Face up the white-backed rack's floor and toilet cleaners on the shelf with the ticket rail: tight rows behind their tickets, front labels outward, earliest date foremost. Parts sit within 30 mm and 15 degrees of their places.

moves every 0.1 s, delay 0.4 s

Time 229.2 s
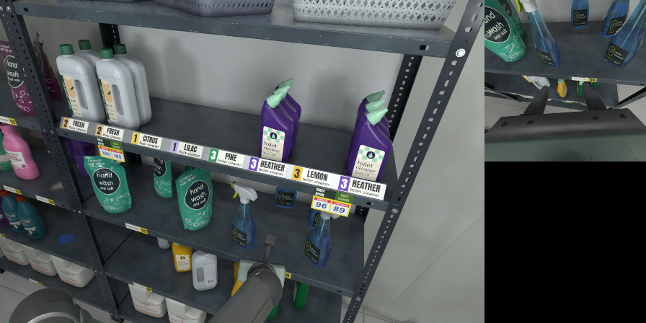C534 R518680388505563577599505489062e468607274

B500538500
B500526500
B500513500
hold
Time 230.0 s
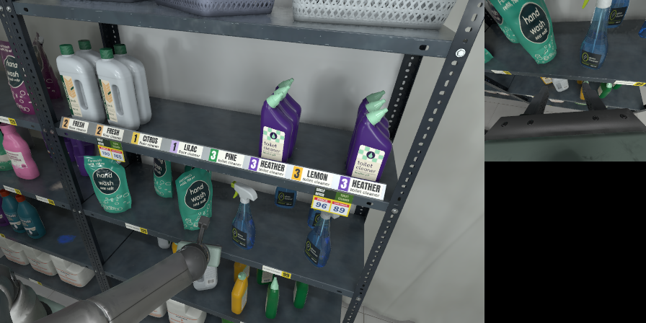C534 R481680401506563577599505488062e431607287

hold
R500504500e500504500
R500510500e500510500
R500515500e500515500
R500520500e501519500
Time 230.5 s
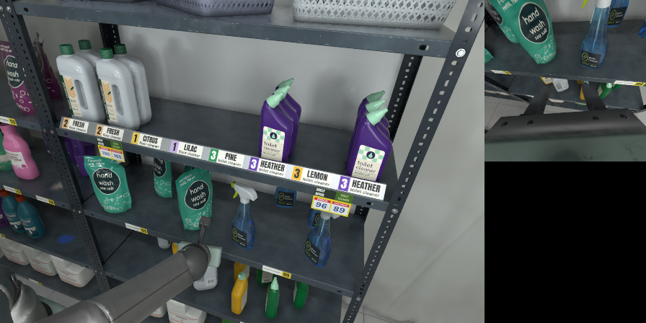C534 R481680401506563577599505488062e432607287

R500525500e502522500
R500524500e501522500
R500520500e500521500
R500519500e499520500
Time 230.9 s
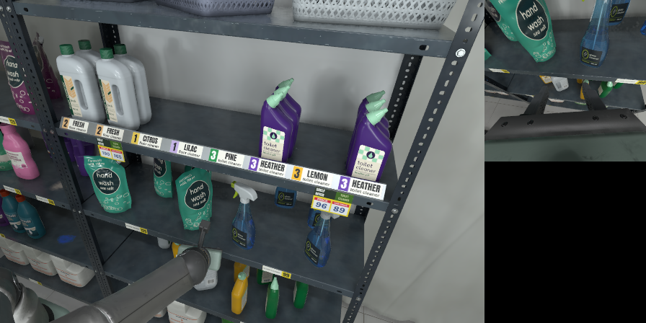C534 R481684401506563577599505488062e432611287

R500521500e500521500
R500520500e500520500
R500519500e500519500
R500519500e500519500
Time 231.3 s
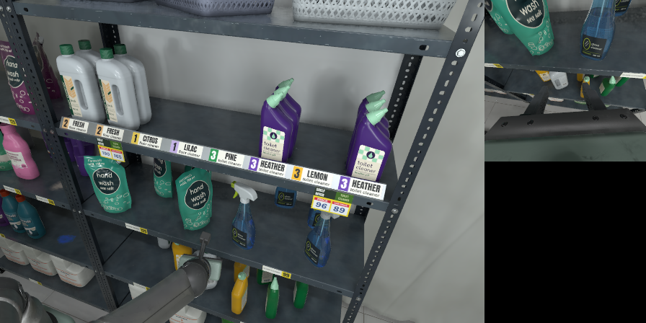C534 R481694401506563577599505489062e432621287

R500520500e500519500
R500519500e500519500
R500518500e499518500
R500519500e499519500
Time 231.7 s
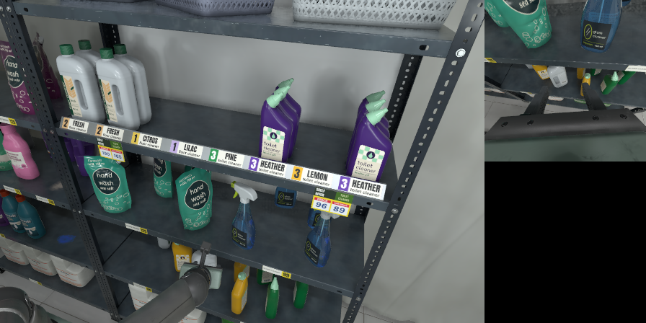C534 R481704401506563577599505488062e432630287

R500521500e500521500
R500519500e499520500
R500514500e497517500
R500508500e498510500
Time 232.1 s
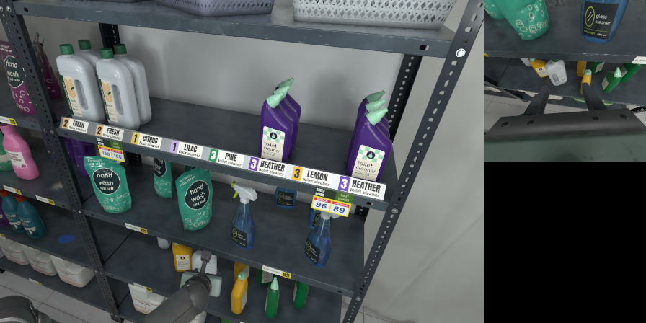C534 R481712401506563577599505488062e432638287

hold
hold
hold
hold
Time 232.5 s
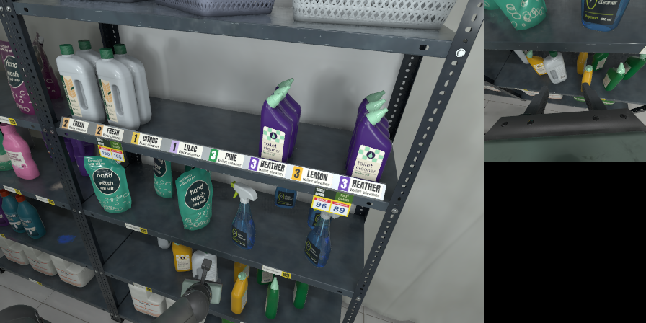C534 R481720401506563577599505488062e432647287

R500507497499500499540
R500514494498500499540
R499522492498500498537
R499527490497500497500
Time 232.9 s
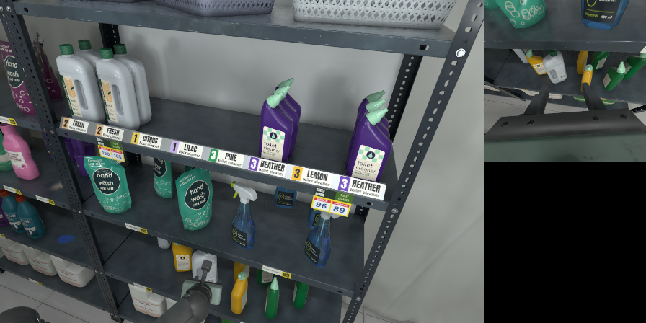C534 R481721401506563577599505488062e432648287

R500523491497500498500
R500517494498500499500
R500510497
R500503499
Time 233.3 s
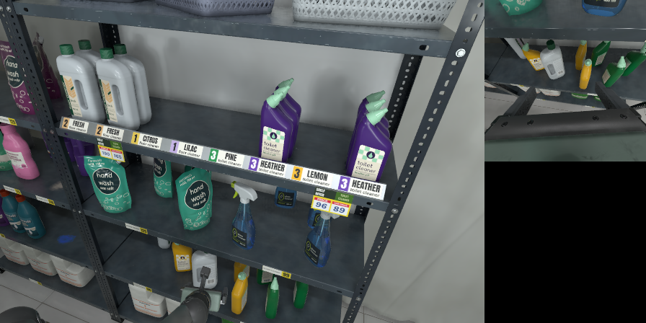C534 R481728398507565576599502488110e432649286

hold
hold
hold
hold
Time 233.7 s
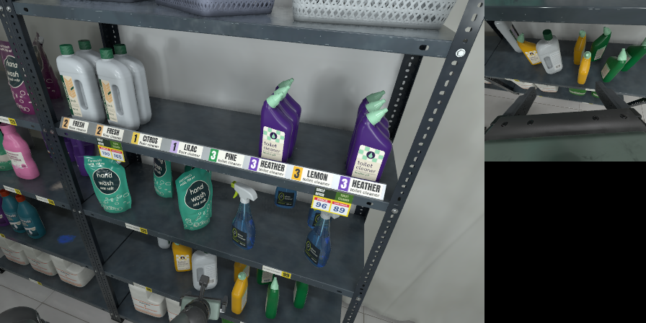C534 R481735396508567574599500488110e433651286

hold
R501500500
hold
R500500500
hold
R501500500500500500460
R506504503501498500460
R513509507503497500467
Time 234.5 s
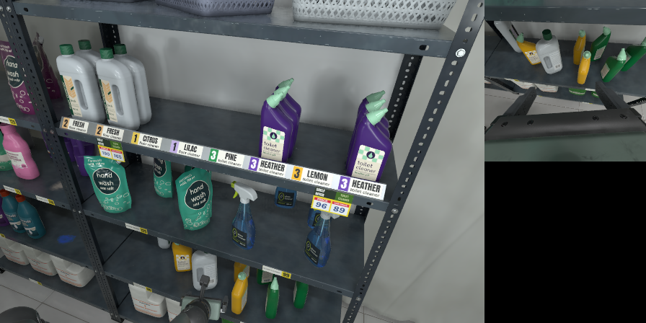C534 R482735396508567574599500488110e433651286

R522515511505496500500
R530520515507494500500
R534523518509493501500
R535524518509493502500
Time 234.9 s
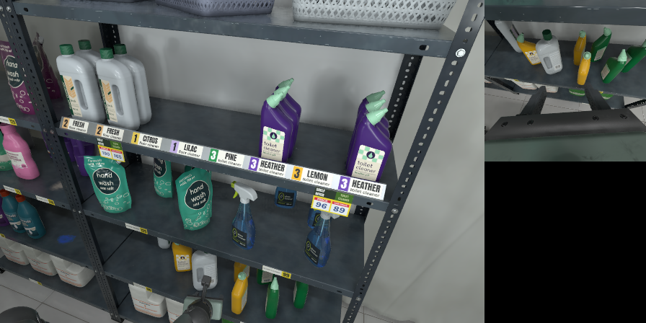C534 R483736397507566575600501490067e435653286

R536524518508494502500
R536525518508494502500
R535524518509494502500
R535525518509495503500
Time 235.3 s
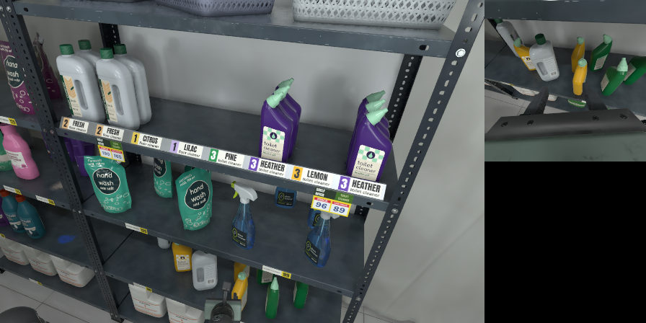C534 R497745404498557582600503500062e446675288

R534524518508495503500
R531522516507496502500
R524517512505497502500
R516511507504499501500
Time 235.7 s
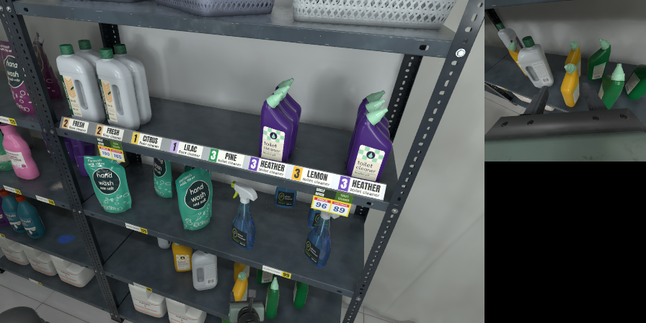C534 R512756413487545588599507511062e456700299

R508506503502500500500
R503501501
hold
hold
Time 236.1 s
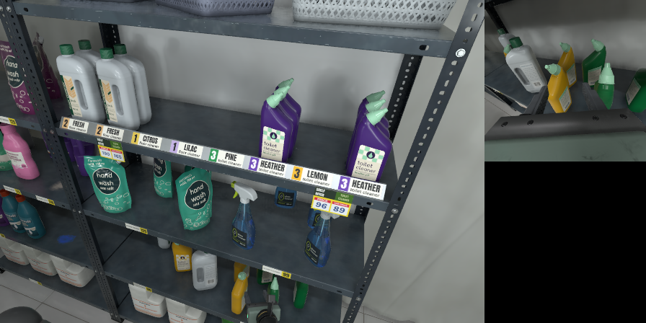C534 R524764420479536591598510519062e461716320

R498500502499503501500
R494501504498505502500
R490501506496508502500
R487501509495512503500
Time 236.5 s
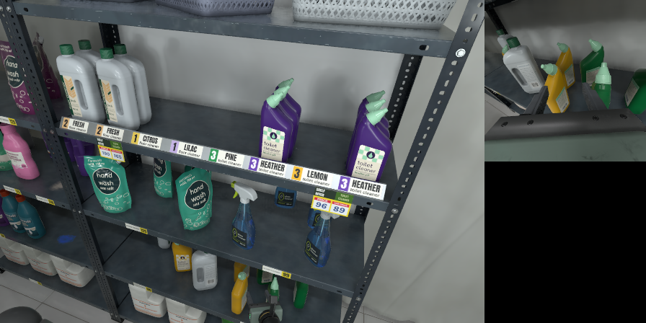C534 R525765420479534592598509519062e462718324

R484502510495514504500
R483502510494514505500
R482502510495514505500
R483502509496515504500
